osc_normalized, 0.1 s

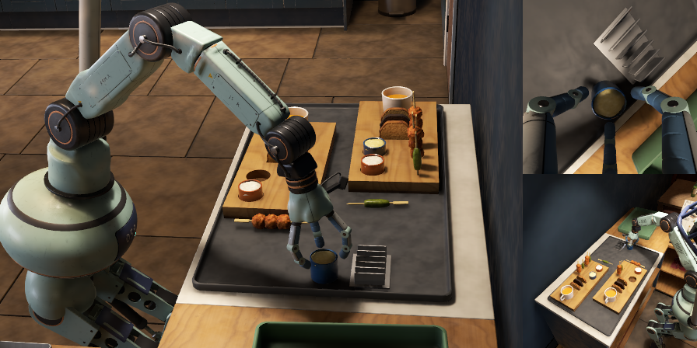R 548 -269 867, 22 -6 -97, 25 -96 12, 70, tips 0 -43 147, 37 22 147, -37 21 146. Base. Camera 717 -1623 1837, -18 85 -50, 98 16 -7

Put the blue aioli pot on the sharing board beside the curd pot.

[0.001, 0.000, -0.028, 0.000, 0.000, 0.000, 0.01, 0.000, 0.000, 0.000, 0.000, 0.000, 0.000, 0.000, 0.000, 0.000, 0.000, 0.000, 0.000]
